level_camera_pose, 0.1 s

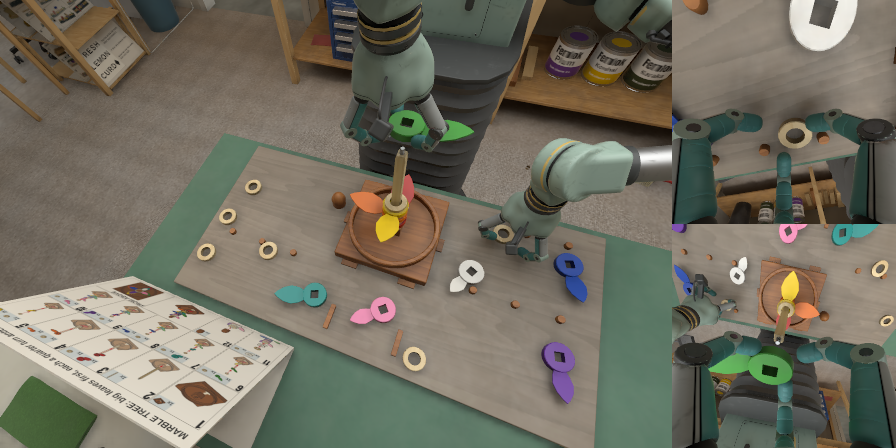R 49 355 326, 10 99 6, -75 4 66, 46, tips 0 -35 135, 21 12 130, -28 18 134. L 300 655 291, 0 100 0, -99 0 13, 52, tips 0 34 136, 30 -17 135, -29 -17 135. Base. Camera 684, -9 88 46, 100 10 0
R512589332510599506425504566046t500500500i500500500m500500500 L575664323500600500401500513052t500500500i500500500m500500500 B500500500

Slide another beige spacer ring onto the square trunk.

R512598331515599508427505568031t500507498m504492498 L575668323500600500401500513051t500500499i499501498m501501498
